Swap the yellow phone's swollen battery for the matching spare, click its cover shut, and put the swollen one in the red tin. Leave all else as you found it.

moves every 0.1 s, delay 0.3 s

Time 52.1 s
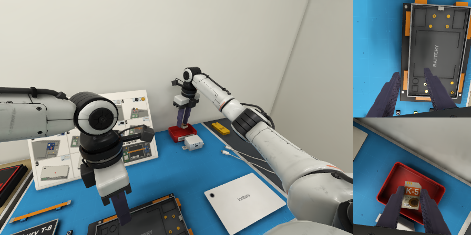C527 R506591408486598516573500568033e554551338 L466591300500600500556500417047e422504242

R500516500
R500510500
R500507500
R500503500
hold
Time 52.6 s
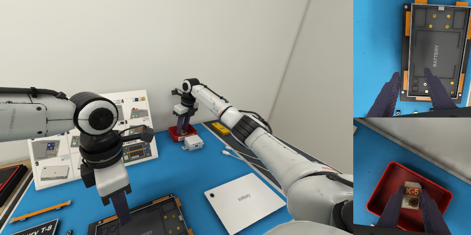C527 R505603409486598515573500568033e554556338 L466591300500600500556500417047e422504242

hold
R500500500500500500512
hold
hold
hold
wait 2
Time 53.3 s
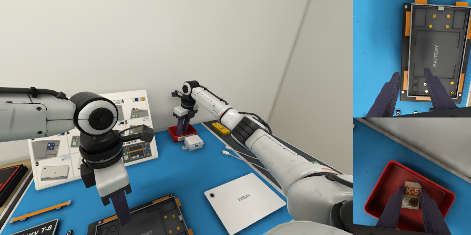C527 R505605409486598515573500568033e554557338 L466591300500600500556500417047e422504242

R500495500
R501486499
R503474496500500500535
R506465493
R508462490
R511463487e513486500
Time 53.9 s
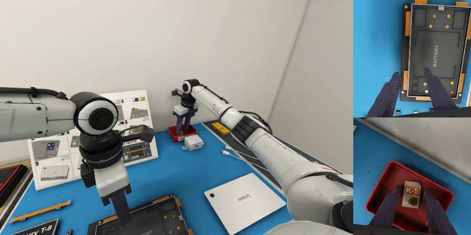C527 R505602409486598515573500568045e554556338 L466591300500600500556500417047e422504242

R511469486
R509477489
R505487493
R502495497
hold
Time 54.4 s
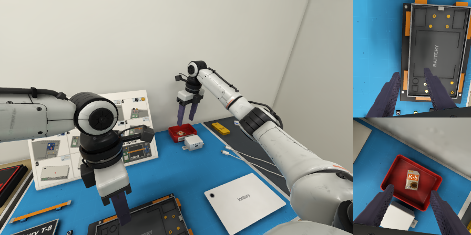C527 R510583403486598516573499568080e560550338 L465591300500600500556500417047e422504242

hold
hold
hold
hold
hold
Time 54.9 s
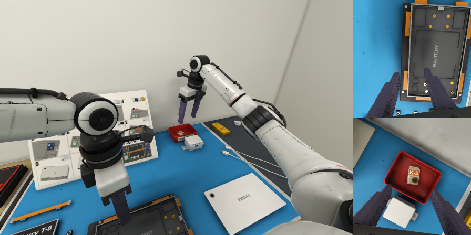C527 R512579401486598515573500568080e561549338 L466591300500600500556500417047e422504242

hold
hold
hold
hold
hold
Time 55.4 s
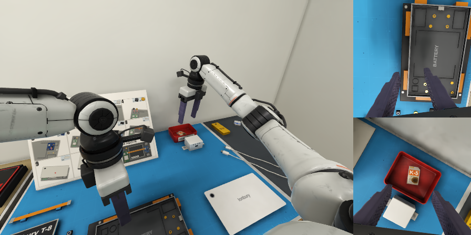C527 R512580401486598515573500568080e561549338 L466591300500600500556500417047e422504242

done
